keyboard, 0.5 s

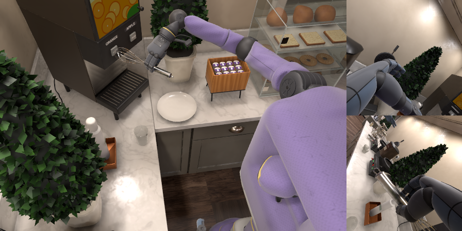R -77 679 783, -38 92 -13, -48 -32 -82, 13, tips 17 25 105, 26 54 106, 7 54 106. L 15 580 152, -33 11 94, 94 5 33, 83, tips 17 11 104, 26 -92 107, 7 -92 107. Camera 1996, 0 78 62, 100 -1 0

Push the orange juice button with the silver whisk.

R> a4 r1 w1 x13
